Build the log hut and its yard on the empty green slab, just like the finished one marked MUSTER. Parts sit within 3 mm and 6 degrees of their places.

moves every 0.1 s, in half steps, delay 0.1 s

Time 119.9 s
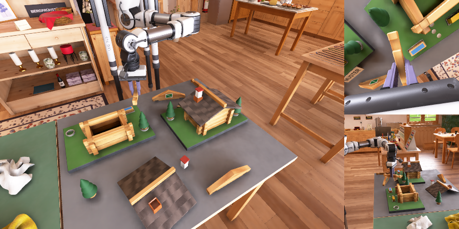C542 R460613404500600501401500489017e523555468

R466514403500460500500
R471520414500464500500
R477520431497472499500
R485514449497480499500
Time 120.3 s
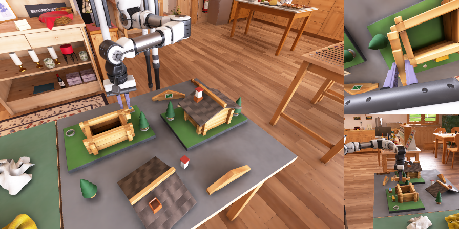C542 R452615383500600501408500460017e510556451

R494508474497488499500
hold
R502500499
hold
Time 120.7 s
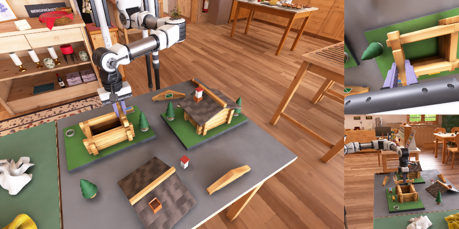C542 R450617376501600500413500451017e506557447

R500502500
R500510500
R500520500
R500522500
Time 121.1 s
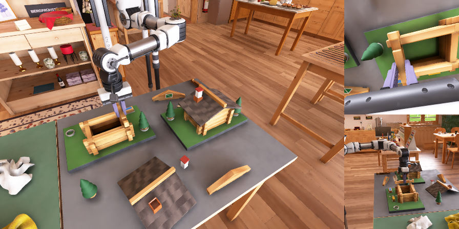C542 R450618376501600500413500451017e506557447

R501522502
R502518499
R502514499500500500513
R500508500
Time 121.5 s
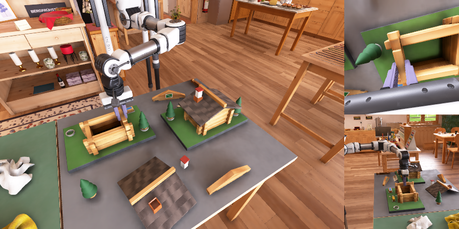C542 R451622376501600500413500451017e506559447

hold
hold
hold
hold
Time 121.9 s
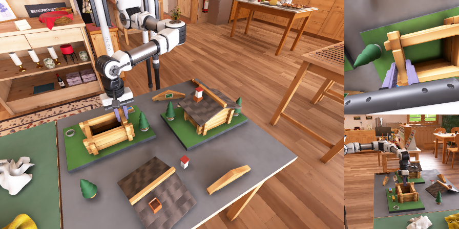C542 R451623376501600500413500451028e506560447

hold
hold
R500468500e503492501
R504440503
R517440517
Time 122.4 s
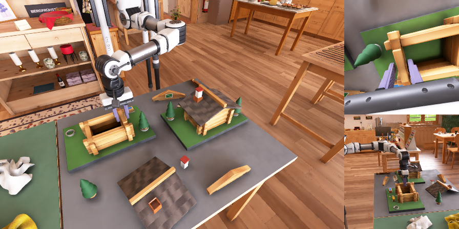C542 R451621376501600500413500451030e506559447

R533458533
R555484552
R568502565
R573510572501498502500
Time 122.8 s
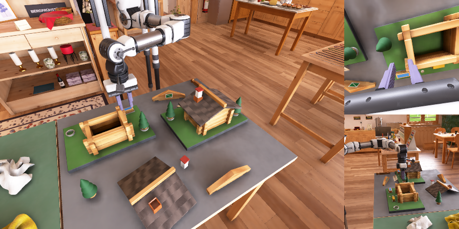C542 R457612383501600499413500451030e513555454

R574510574
R574512574
R573512572
R573514572
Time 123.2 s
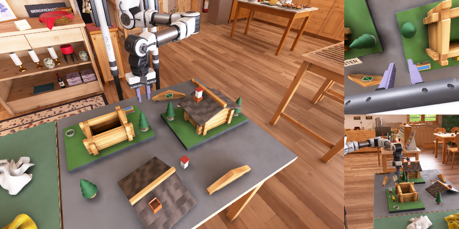C542 R473614399500600499413500451030e526556473

R573514572
R573514572502498499500e529516597
R572514575
R571516573
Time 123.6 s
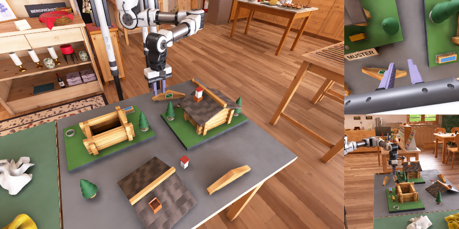C542 R489617415500600499413500450030e533558494

R573516572
R575516571
R573518572
R573520572500498500500
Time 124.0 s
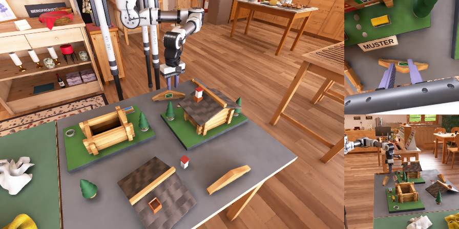C542 R505620431501600500413500450030e535559516

R572522570e487516590
R572526570
R572528570
R572528570
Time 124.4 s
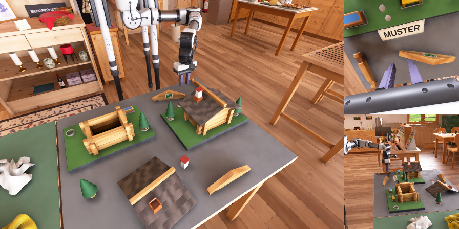C542 R521626446500600500414500449030e533562536

R570528569502498499500
R566526566
R561524560
R549520548
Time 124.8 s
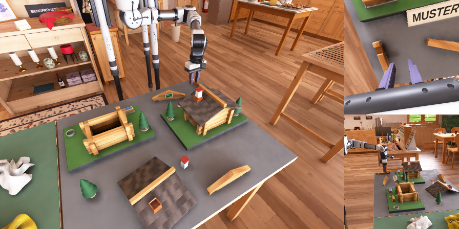C542 R536631461500600500414500449030e528563550

R536516534
R520508519
hold
hold
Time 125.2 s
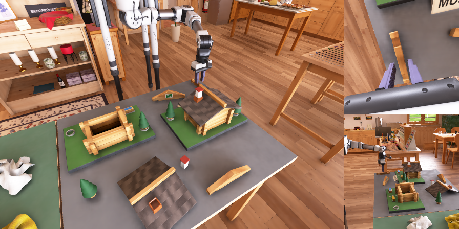C542 R544635469500600500414500449030e525563556

hold
hold
R499520498
R499538498e499528498
R502538499e498526501
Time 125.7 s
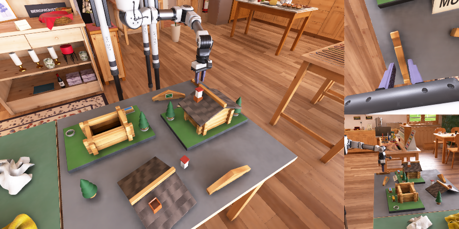C542 R544636469500600501414501449030e525564556

R500530500
R500516500
hold
hold
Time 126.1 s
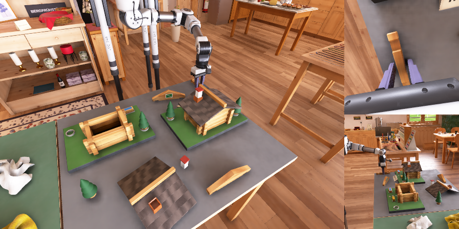C542 R544643469500600501414501448030e525568555

R500500500500500500470
hold
hold
hold
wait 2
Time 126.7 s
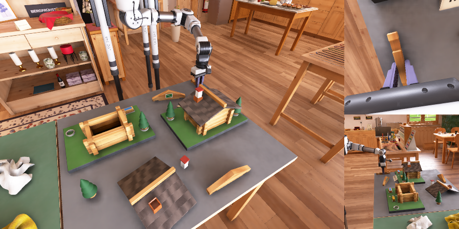C542 R544643469500600501414501448017e525568555

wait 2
R500470500
R496444497
R482442486
R466454470
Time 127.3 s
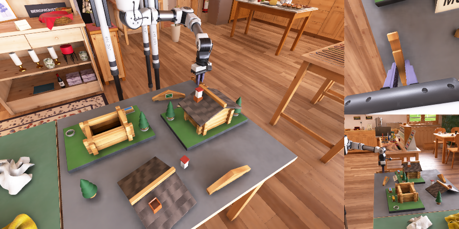C542 R544637469501600500414501449017e525565556

R444464451
R429468438
R423470434
R422472432e524500434
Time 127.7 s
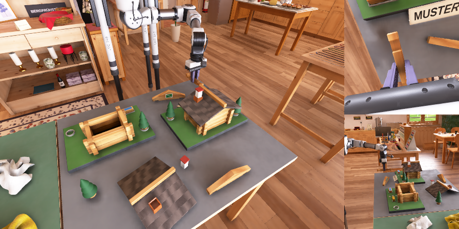C542 R533628459501600501414501449017e529561548

R424472432
R424472432499502503500
R423472434
R423472434
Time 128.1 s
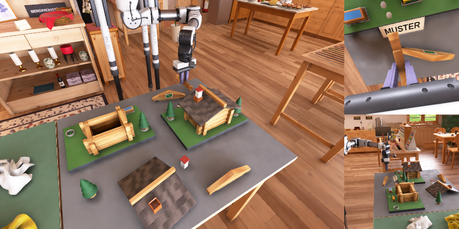C542 R516622444500600500414501449017e534560532

R422474432500500500500
R424474432
R424472432
R423474434
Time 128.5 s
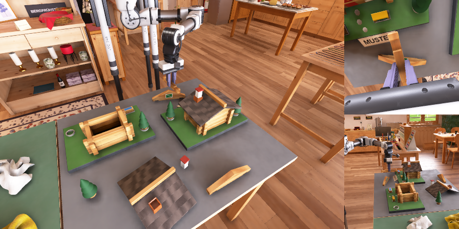C542 R500616430500600500414501449017e535556512

R423474434500502500500
R424474432
R424474432
R422476432
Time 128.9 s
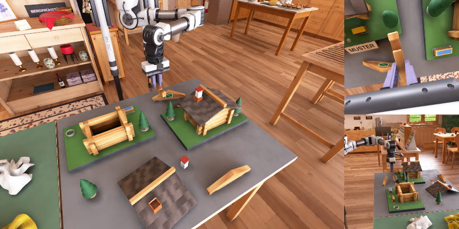C542 R483610415501600501413501450017e532553490

R424478432e458494405
R424482432
R421492431
R421502431500502500500
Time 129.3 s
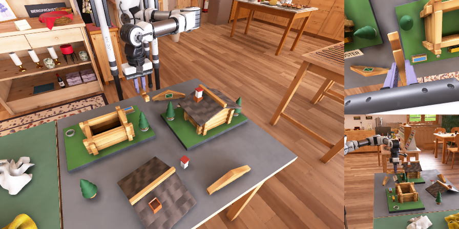C542 R466606400500600501413501450017e523551469

R422512432
R422520432
R422524432
R424524432
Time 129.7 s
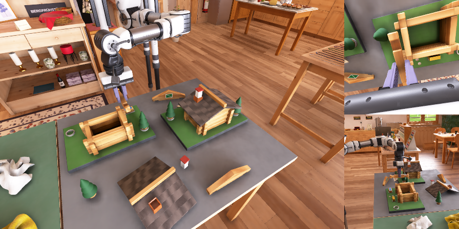C542 R449607385500600502413501451017e509551451

R424524432
R424524432497502499500
R430524435
R435522442
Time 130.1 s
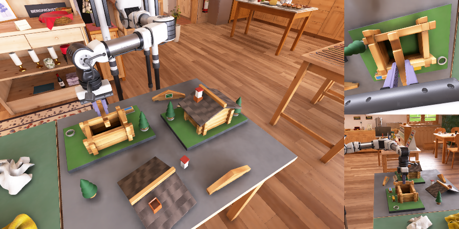C542 R432613370500600502413501451017e492554437

R449518453
R463514464
R482506480
hold
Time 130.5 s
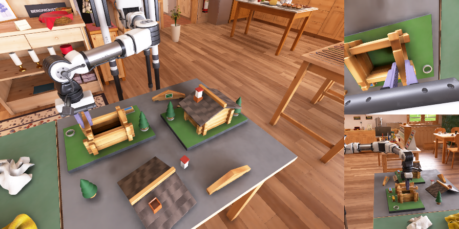C542 R421617360500600501413501451017e477556429

hold
hold
hold
hold
R500512500
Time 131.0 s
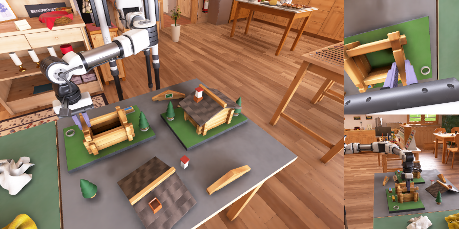C542 R420617359500600501413500451017e476556429

R501522502
R501524502
R500520500
R500518500
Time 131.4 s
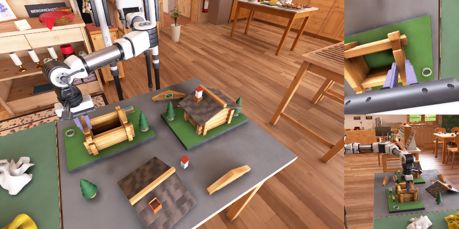C542 R420620359500600501413501451017e476558429

R500514500500500500513
R500508500
hold
hold
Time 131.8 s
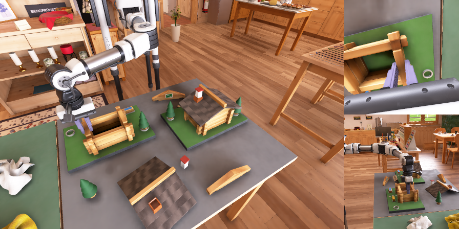C542 R420623359500600501413500451017e476559429

hold
hold
hold
hold
R502470499
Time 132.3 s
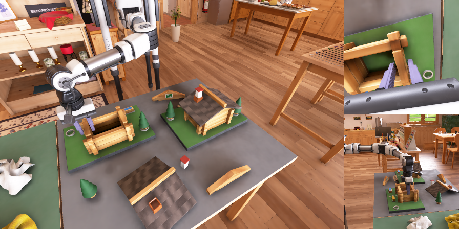C542 R420623359500600501413501451030e476559429

R504440503
R517438517500492500500
R534456535500484500500e550482521
R558476554500476500500
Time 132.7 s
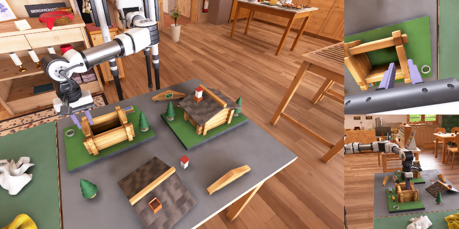C542 R421614361500600501414501449030e478554430

R572492570501470502500
R579498576501466502500
R580500577502466499500
R578500578502466499500
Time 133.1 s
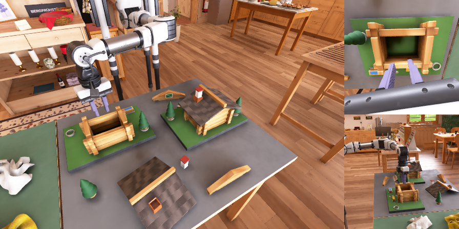C542 R436611374500600500426500432030e497553440

R578502578503466501500
R580502577501466502500e576502582
R579506576500466500500e567504583
R579514576502466499500e564506589
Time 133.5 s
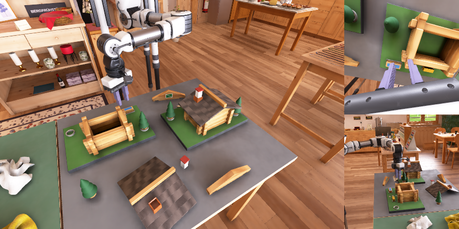C542 R453611391500600499446499416030e515552457

R579520576503466501500
R577522575503466501500
R577524575502466499500
R577526575502468499500
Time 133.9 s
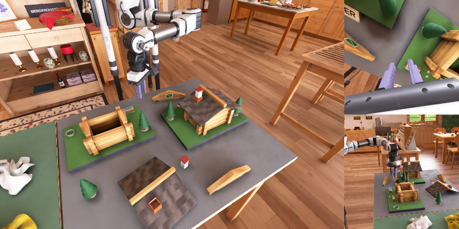C542 R470615407500600500469500405030e528553477

R577526575500468500500
R577526575500468500500e525516610
R576524573502468499500
R571524568502468499500
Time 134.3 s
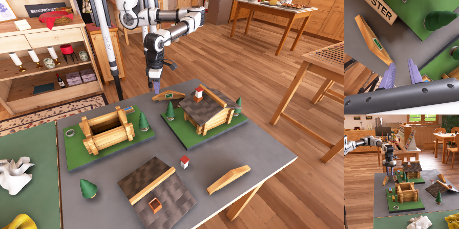C542 R487620424500600499493499400030e534555500

R564526563500472500500
R552520551500478500500
R537514536502484499500
R519508518
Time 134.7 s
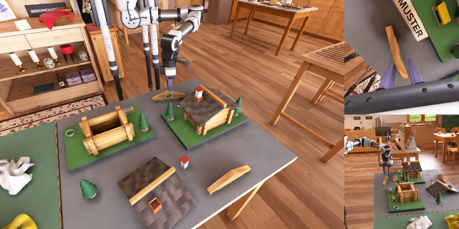C542 R501625437500600499514499401030e535557520

R507504506500498500500
hold
hold
R500518500
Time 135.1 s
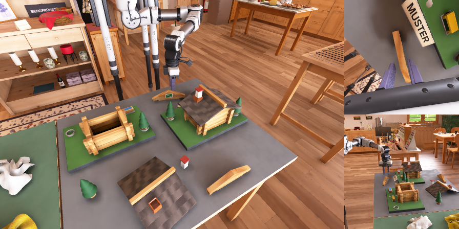C542 R503626440500600500518500402030e535557524

R502538499
R502544499
R500540500
R500534500
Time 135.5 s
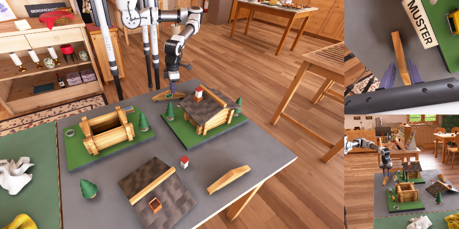C542 R503633440500600500518500402030e535560523

R500526500
R500514500
hold
hold
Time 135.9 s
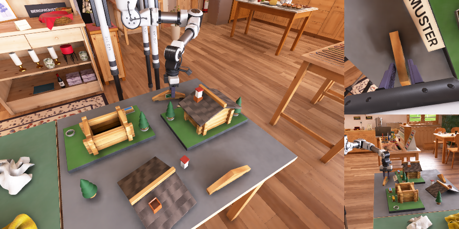C542 R503638440500600500518500402030e535563522

R500500500500500500470
hold
hold
hold
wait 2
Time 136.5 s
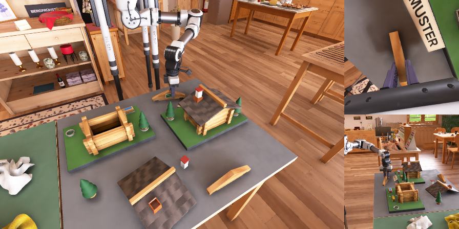C542 R503639440500600500518500402018e535563522

hold
hold
R500470500
R499442498500502500500
R484440485500518500500
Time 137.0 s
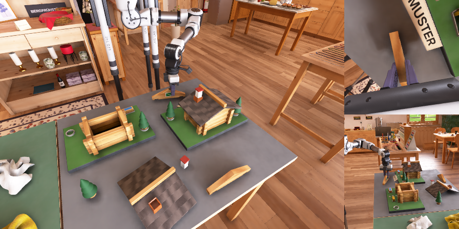C542 R503634440500600500518500402017e535562523

R464450470500536500500
R444458455500556500500e502484433
R433460445500570500500e499488417
R426460442500574500500e494488406
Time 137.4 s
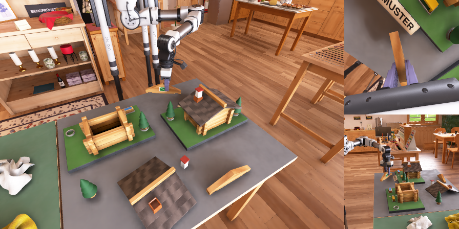C542 R494624432500600500485500401017e535556514

R426460442500574500500
R426464442500574500500
R428466441500576500500
R428464441500576500500
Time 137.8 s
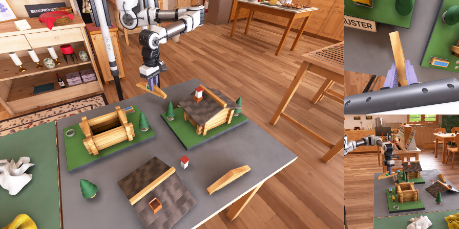C542 R478615419501600500434501425017e533553494

R426464442499574503500
R426466442499574503500
R428470441500574500500
R427480439500576500500
